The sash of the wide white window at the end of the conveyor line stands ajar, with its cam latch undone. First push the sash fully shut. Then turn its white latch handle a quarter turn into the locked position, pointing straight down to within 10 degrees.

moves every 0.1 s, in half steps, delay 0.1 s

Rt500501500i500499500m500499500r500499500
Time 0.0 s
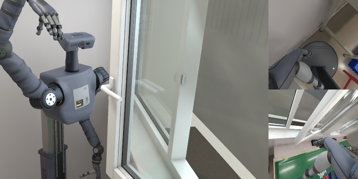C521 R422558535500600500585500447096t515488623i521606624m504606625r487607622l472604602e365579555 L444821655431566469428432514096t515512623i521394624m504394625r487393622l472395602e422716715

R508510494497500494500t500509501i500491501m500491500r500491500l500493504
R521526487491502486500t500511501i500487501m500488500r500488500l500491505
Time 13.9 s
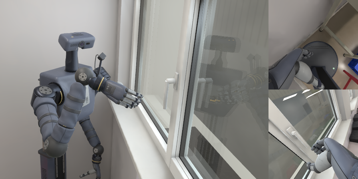C521 R509614534575541551555503417042t515518625i521576625m504576625r488576622l472578609e431668515 L444821655431566469428432514096t515512623i521394624m504394625r487393622l472395602e422716715

hold
hold
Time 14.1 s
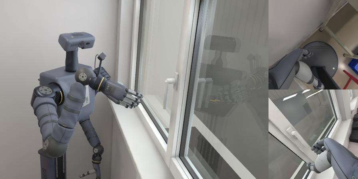C521 R509614534575541551555503417042t515518625i521576625m504576625r488576622l472578609e431668515 L444821655431566469428432514096t515512623i521394624m504394625r487393622l472395602e422716715

hold
hold
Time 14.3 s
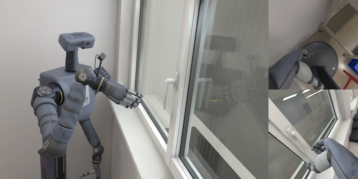C521 R509614534575541551555503417042t515518625i521576625m504576625r488576622l472578609e431668515 L444821655431566469428432514096t515512623i521394624m504394625r487393622l472395602e422716715

done
